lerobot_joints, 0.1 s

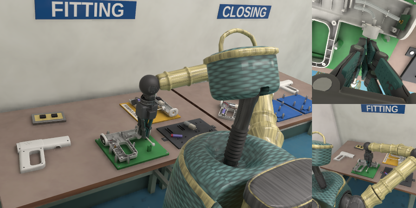R joints 122 39 68 122 -70 -77 -105, 589 -80 67, 0 0 -100, 0 -100 0, 4. Torso joints 501. Camera -377 594 791, 72 -54 -44, -54 -83 12
{"j1.pos": 121.7, "j2.pos": 39.4, "j3.pos": 67.9, "j4.pos": 121.8, "j5.pos": -69.6, "j6.pos": -77.2, "j7.pos": -104.7, "grip.pos": 3, "t1.pos": 501.4}

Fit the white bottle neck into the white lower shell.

{"j1.pos": 121.6, "j2.pos": 39.3, "j3.pos": 67.8, "j4.pos": 122.0, "j5.pos": -69.8, "j6.pos": -77.0, "j7.pos": -104.5, "grip.pos": 0, "t1.pos": 501.4}
